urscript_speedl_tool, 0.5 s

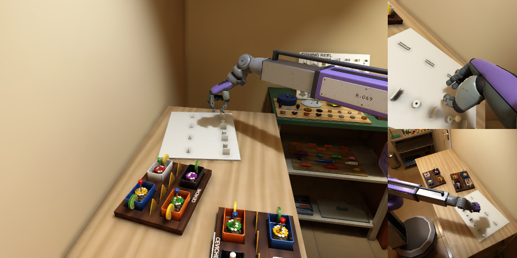R 107 482 1130, -1 100 0, -99 -1 13, 20, tips 15 30 122, 24 64 123, 6 65 123, -8 31 79, -18 32 70. Base. Camera 599, 0 46 89, 100 -1 0

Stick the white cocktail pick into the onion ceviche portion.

speedl(in_tool([-0.123, -0.052, 0.045, 0.01, 0.00, -0.15]), a=5)
rq_move(201)
set_thumb([0.000, 0.000, 0.000])
set_index([0.000, 0.000, 0.000])
set_middle([0.000, 0.000, 0.000])
set_ring([0.000, 0.000, 0.000])
set_little([0.000, 0.000, 0.000])
set_base([0.000, 0.000, 0.000])
